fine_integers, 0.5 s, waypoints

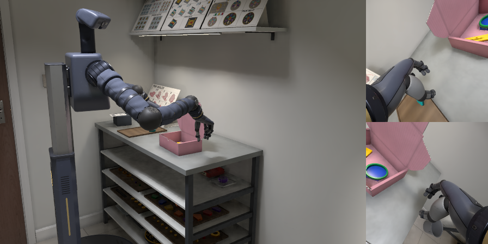R 549 -266 979, 0 0 -100, 93 36 0, 41, tips 15 19 124, 24 75 126, 6 75 125, -10 40 66, -21 39 59. L 484 276 961, 1 -1 -100, -97 25 -2, 51, tips 15 -14 124, 24 -80 126, 7 -80 125, -10 -40 66, -21 -39 60. Base. Camera -213 -1735 1457, 40 89 -23, 91 -41 0
54859,-26638,97904,17679,25917,20,4121,1491,1872,12430,2390,7484,12554,612,7502,12543,-973,4018,6609,-2117,3901,5942,48426,27644,96078,-19234,24761,-250,5148,1473,-1366,12438,2377,-8006,12553,671,-8022,12542,-973,-4040,6588,-2112,-3875,5981,0,0,0

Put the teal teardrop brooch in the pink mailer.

54873,-26652,97897,17678,25910,12,4143,1505,1854,12430,2388,7575,12540,609,7509,12539,-980,4017,6616,-2091,3898,5941,46826,38736,95205,-22712,21575,-220,5509,1482,-1215,12438,2359,-8165,12553,668,-8163,12542,-980,-4015,6527,-2083,-3865,5988,6,2,-3
